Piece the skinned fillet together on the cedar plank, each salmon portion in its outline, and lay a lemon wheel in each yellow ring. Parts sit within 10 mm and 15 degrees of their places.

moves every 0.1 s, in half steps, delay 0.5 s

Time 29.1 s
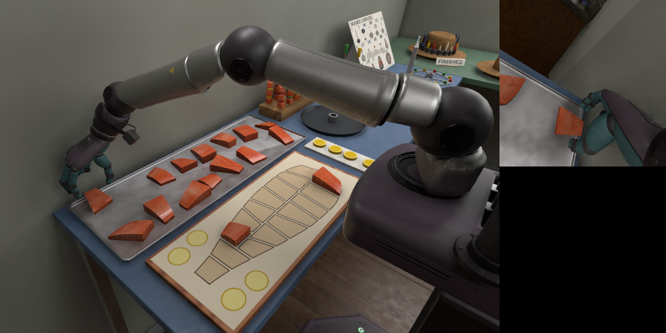C535 R404628409493599509423500436063t515508625i524585626m506586625r491540566l478539559e501541393

Rt500506500i500497500m500497500r500501500l500500499
Rt500499500i500499500m500499500r500500501l500500501
hold
hold
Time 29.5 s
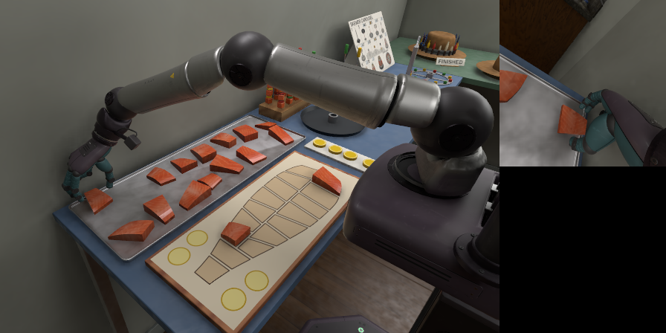C535 R404633409493599509423500436058t515511625i524584626m506584625r490540565l479539559e501544393

hold
hold
hold
hold
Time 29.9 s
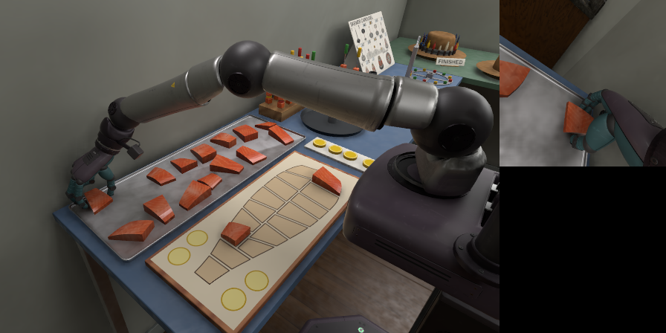C535 R404638410492599509423500436053t515514625i524581626m506581625r490540565l478539559e500547394

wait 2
Rt500510500i500490500m500490500
Rt500504500i500498500m500498500r500501499l501500499
Rt500503500i500497500m500496500r500501500l501500500
Rt500504500i500495500m500495500
Rm500495500
Rt500505500m500496500
R504498500t500504499i500497499m500497499
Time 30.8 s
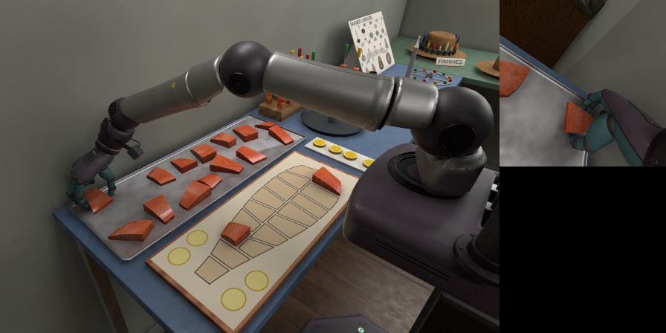C535 R404638409492599509423500436046t515516625i524577626m506577626r490540566l478539560e501547394

Rt500506499i500496499m500497499r500500498l500500498
Rm500497499r500500497
Rl500500497
Rr500500498
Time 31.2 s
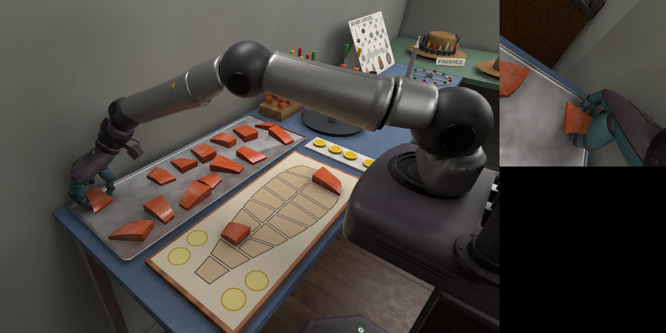C535 R404638409492599509423500436041t515518625i524574626m506573626r490541566l479539560e500547394

R504496498r500500498l500501498
R504484498
R504466498
R510448499
R521436496
R545434493500502500500
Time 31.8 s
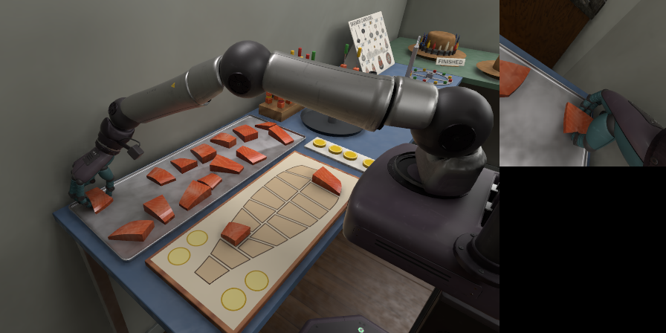C535 R404638410492599509423500436038t515520625i524572625m506572625r490541563l479539557e501547394

R580438485500504500500
R615448479500510500500e555358490
R640458472500514500500e573354496
R654470469500522500500e584362502
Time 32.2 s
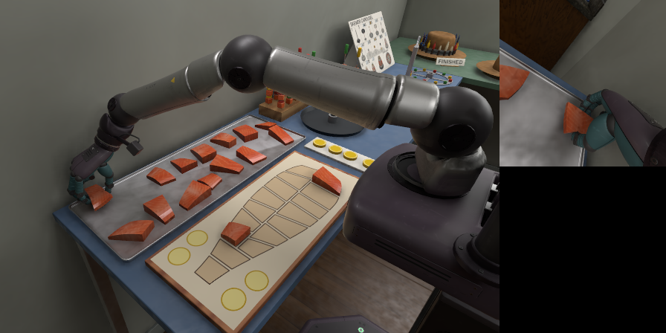C535 R405634409492599509423500436038t515520625i524572625m506572625r490541562l479540556e501544393

R661480464498528500500
R653488469498532502500
R628494474498530502500
R603498482498528502500e570450542
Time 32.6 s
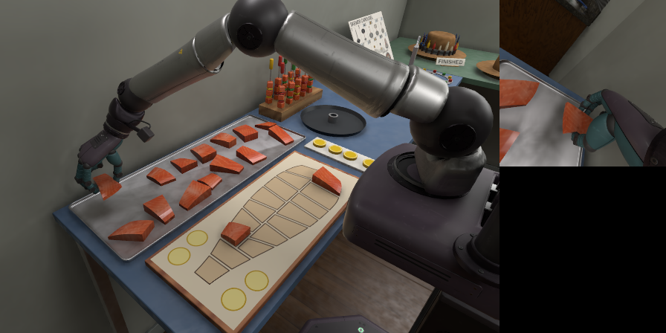C535 R415624408491599509422499438038t515520625i524572625m506572625r490541562l479540556e506524391

R586500484496526502500
R582500483496526504500
R578500483497528506500
R574502484497530508500
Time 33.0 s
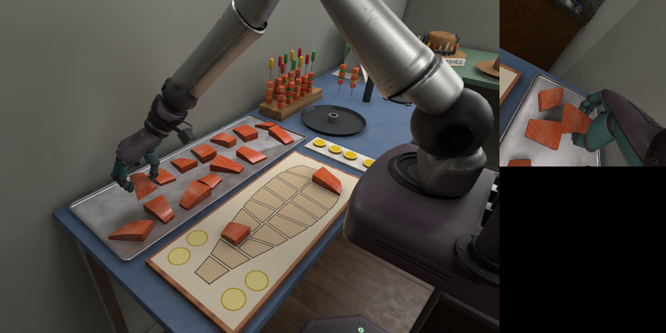C535 R440620403491599510414497450038t515520625i524572625m506572625r490541562l479540556e521503393

R568502488499534508500
R563500491499536510500
R565498491499538512500
R574498488498548516500
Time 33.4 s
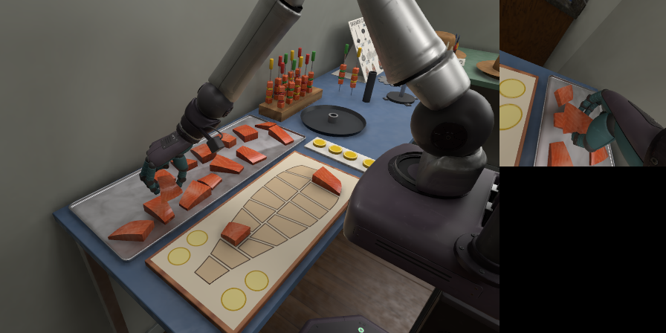C535 R455619400491599509407495464038t515520625i524572625m506572625r490541562l479540556e532495399

R584498487501560522500
R588498486503572527500
R584498489507578527500
R579500493511582525500
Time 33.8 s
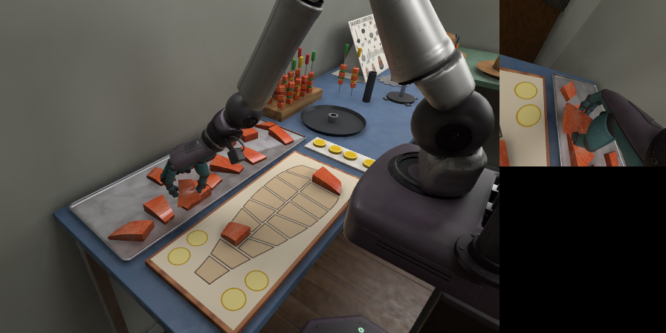C535 R467620397488599510402490482038t515520625i524572625m506572625r490541562l479540556e533491388

R569500496512584519500
R561500495511586513500
R551500494509586509500e504516416
R543500491504588504500e504506462
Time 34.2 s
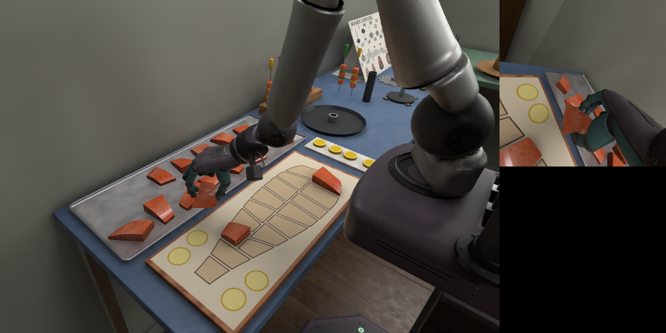C535 R479620394480597513403479512038t515520625i524572625m506572625r490541562l479540556e531490373

R537502492496590498500
R533502494487596492500e499492530
R529502497477602491500
R525504497466604494500
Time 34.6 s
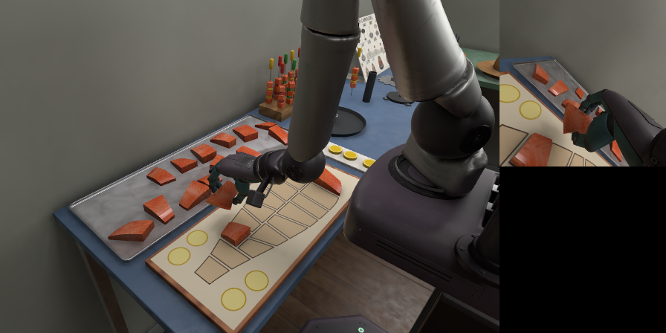C535 R490619394478593529422466553038t515520625i524572625m506572625r490541562l479540556e528494355

R520504500460604497500
R518506502459604503500
R515510506461606508500
R513516506469606510500
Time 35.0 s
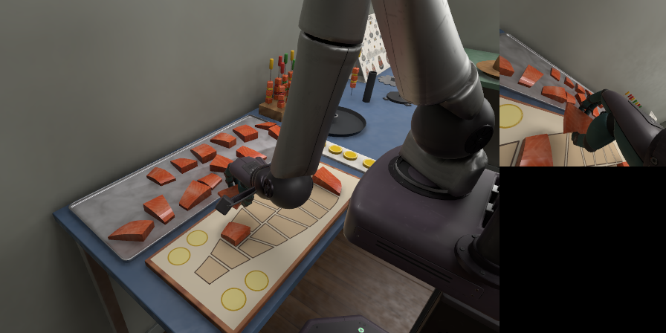C535 R497619394495593537458464584038t515520625i524572625m506572625r490541562l479540556e528494351

R511524505476602513500
R510528503485582510500
R508528503491556505500e482524550
R506520501496530502500e486518535
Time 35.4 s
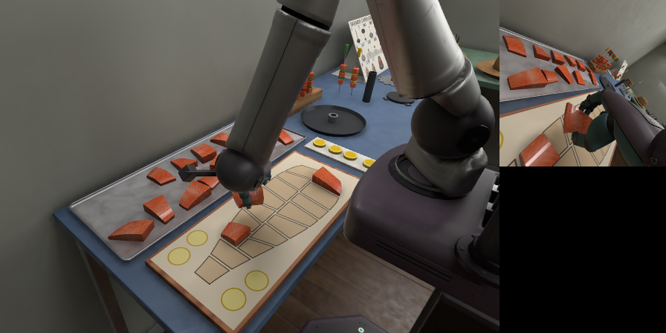C535 R502620394514598516513482598038t515520625i524572625m506572625r490541562l479540556e528492363

hold
hold
hold
hold
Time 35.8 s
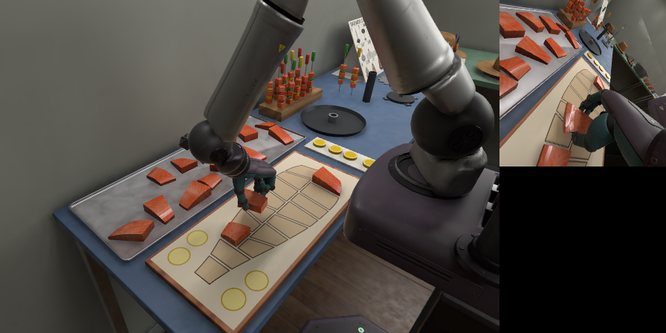C535 R504624394510599494565498576037t515520625i524572625m506572625r490541562l479540556e525495375

hold
hold
R502500502
hold
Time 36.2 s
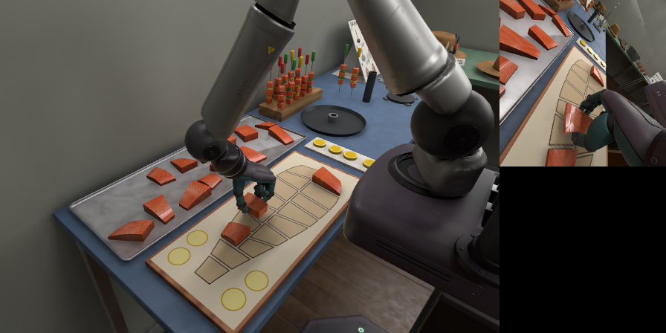C535 R505626394508599491575500566037t515520625i524572625m506572625r490541562l479540556e523497380

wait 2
R504518500e488514513
R506538499e477528526
R504548498
R504542498
R502526500
hold
R504504500
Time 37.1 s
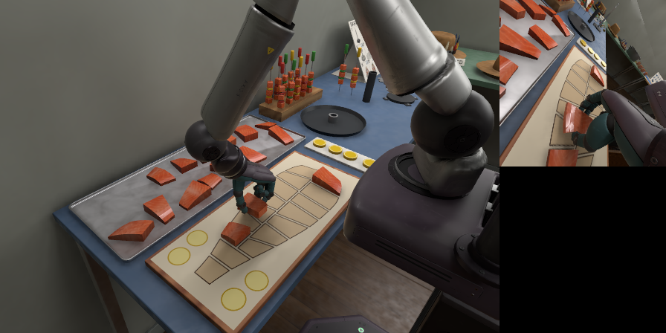C535 R505627394508599491575500567037t515520625i524572625m506572625r490541562l479540556e523498380

hold
hold
hold
R502498500t500503500i500499500m500499500
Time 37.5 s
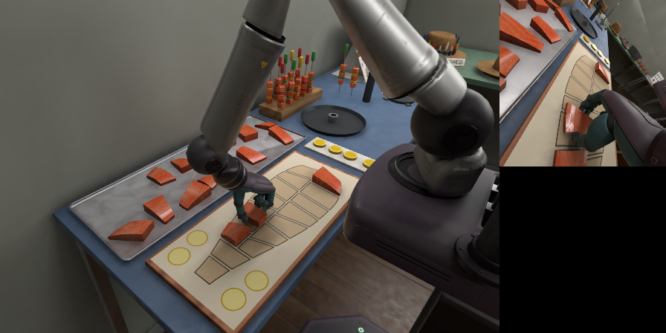C535 R505634394508599491575500567037t515520625i524572625m506572625r490541562l479540556e518503383

R500498500498502504500t500499500i500503500m500503500r500500502l500500502
R500492502486506517500t500495500i500507500m500507500l501499503
R497488506474512531500t500494500i500508500m500508500r500500502e555464565
R495484506467514543500t500494500i500507500r500500502l500499502e575456587
R492484501467516545500t500497500i500505500r500500502e580462594
R485488490474510533500l500500501e555478565
R482494484486506519500e526494533
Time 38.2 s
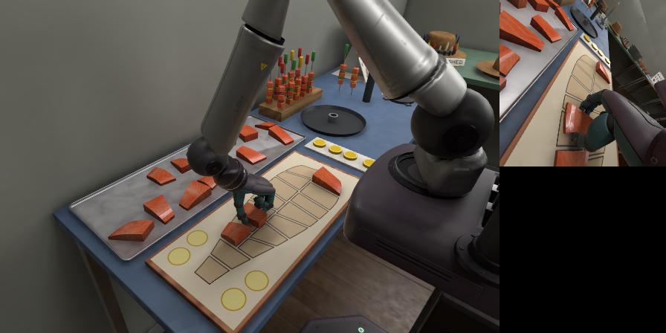C535 R505635394508599491575500566039t515519625i524573625m506572625r490541562l479540556e518503383

R486496484e505500511
Ri500499500
hold
Ri500498500
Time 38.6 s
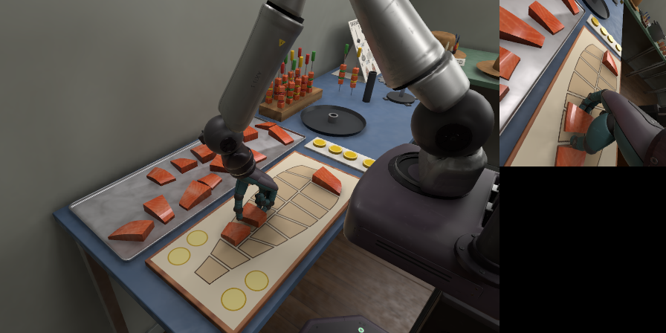C535 R503633394487596475577525559054t515513625i524581625m506580625r490540565l479539559e528497395

hold
hold
R504478502t500498500i500502500m500503500
R505458507t500494500i500506500m500507500e535478508
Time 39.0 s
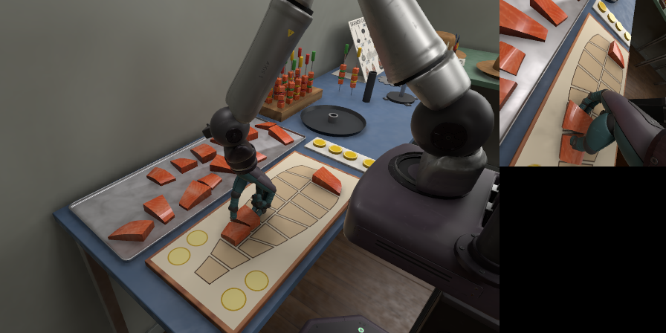C535 R500632391479593470576535555054t515513625i524582625m506581625r490540566l479539559e531496399

R505444525502502500500e548474518
R506446549504502498500
R504458587508504497500
R502472621513506495500
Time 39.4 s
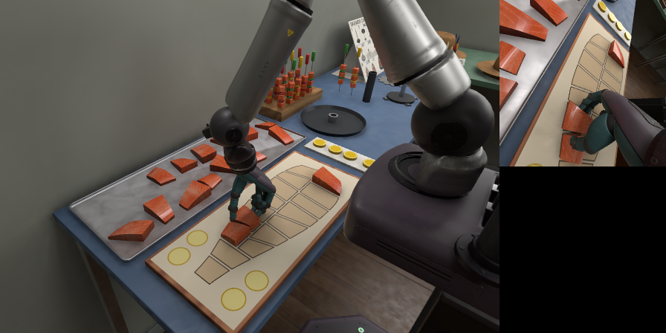C535 R500632391479593470576535555054t515513625i524581625m506581625r490540566l479539559e531496399

R501486645515508494500
R504494657517510492500
R504496661519510492500
R504498661519510492500
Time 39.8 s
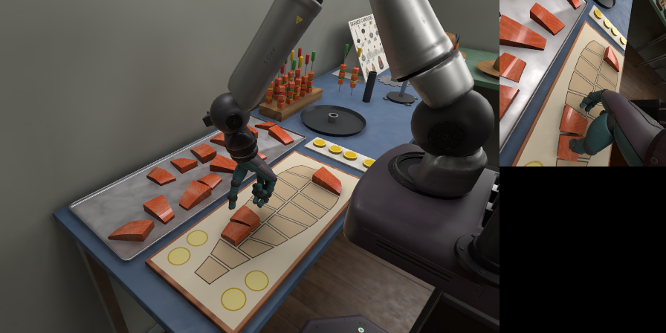C535 R500624395479593471576534555065t514507625i524587625m506587625r490540566l479539559e538492401

R504498661519508494500e488532537
R504498661519508494500e486536539
R504498661519508494500e483542540
R502498661517508492500e483548544
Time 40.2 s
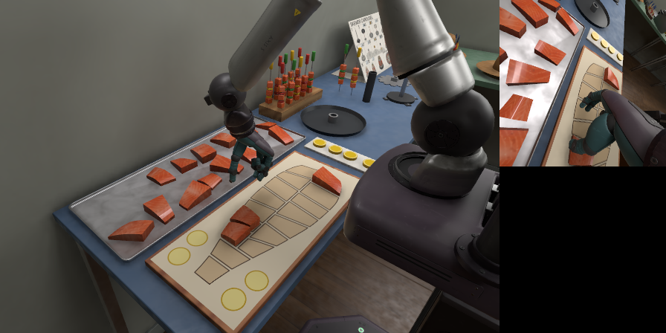C535 R500621417481596478580528554066t514507625i524587625m506587625r490540566l479539559e541492406

R502498661517506492500e481556546
R504498661519506492500
R502504659519506492500
R503510653519506494500
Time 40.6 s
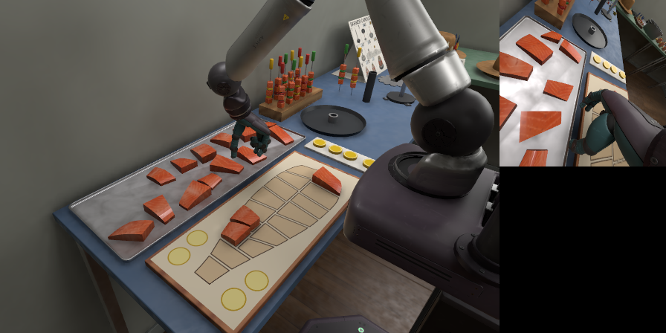C535 R500621444484598489583519552066t514507625i524587625m506587625r490540566l479539559e540497413

R503522635515506494500
R502532609513504495500
R502536573508504497500
R501532540506502499500
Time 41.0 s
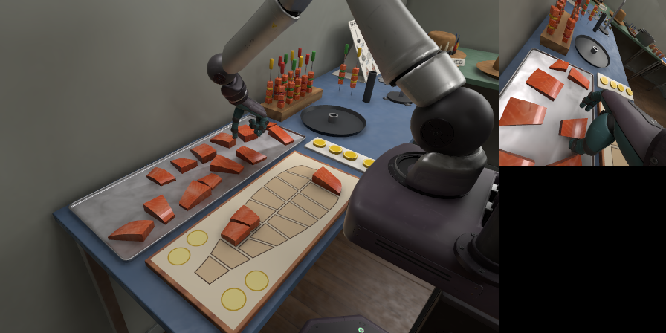C535 R500621472489599499586510550066t515507625i524587625m506587625r490540566l479539559e537506421

R502520516
R502510504
hold
hold
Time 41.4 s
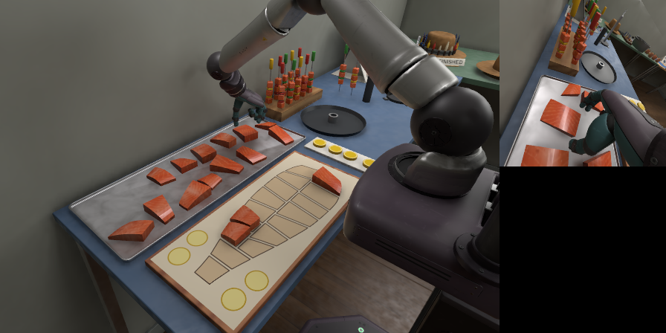C535 R500624496493599508588502548066t515507625i524587625m506587625r490540566l479539559e534519429

hold
hold
hold
hold
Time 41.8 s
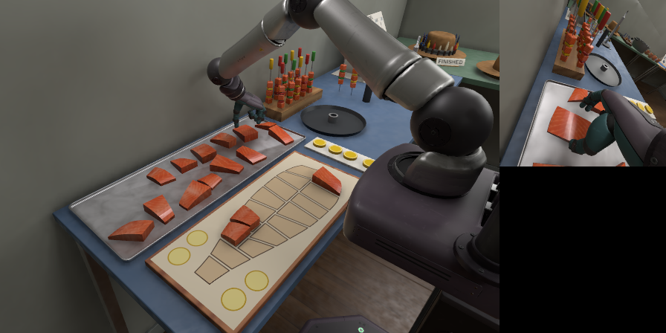C535 R500629501494599510588500547066t515507625i524587625m506587625r490540566l479539559e533525431

R500498496
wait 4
R502520498
R500542498
R500554496
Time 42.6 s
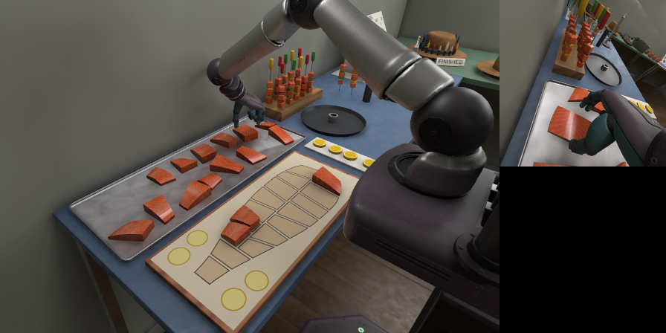C535 R500629501494599511588500547066t515507625i524587625m506587625r490540566l479539559e532525431

R500548498e484534502
R502530498
hold
hold
hold
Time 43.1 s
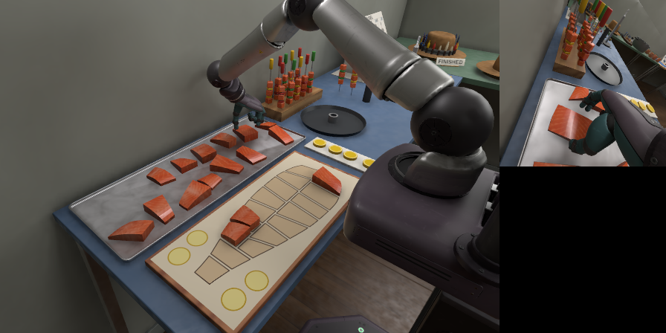C535 R500631501494599511588500547066t515507625i524587625m506587625r490540566l479539559e532527432

hold
Rt500511500i500489500m500488500
Rt501504500i500498500m500498500
Rt501504500i500498500m500498500r500500498l500500498
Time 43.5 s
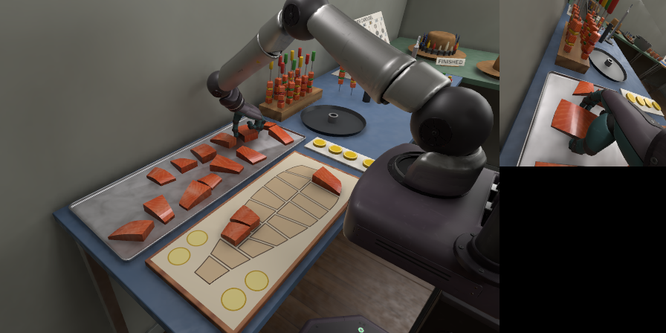C535 R500638500494599511588500547066t515507625i524587625m506587625r490540566l479539559e530531432

Rt501504500i499498500m500499500r500500497
Rl501500497
Rr500500497
Rt500504500r500501498l500501498
Rm500498500
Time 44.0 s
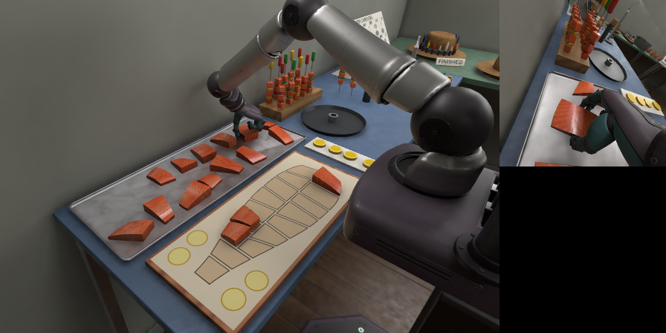C535 R500638500494599511588500547057t515511625i524583625m506582625r490540566l479539559e530531432

R502498498
R502496498i500497500
R502486498t500504499
R502466500
R504446496500492500500t500504499m500497499
R507432489500480498500t500504500i500497500
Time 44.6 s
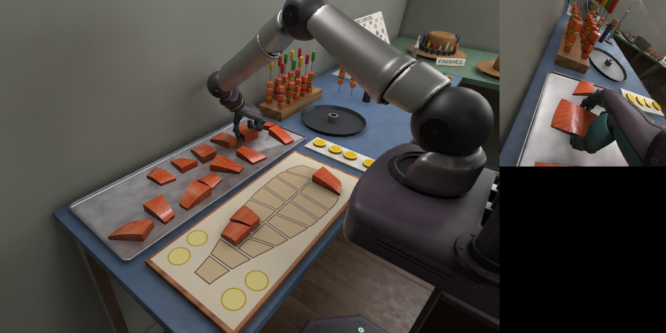C535 R500638500494599511588500547054t515513625i523581626m506581625r490541561l479540555e530531432

R515432474504456496500
R525438457509428493500
R533450441514406487500t500505500
R536462430520396484500e507396406
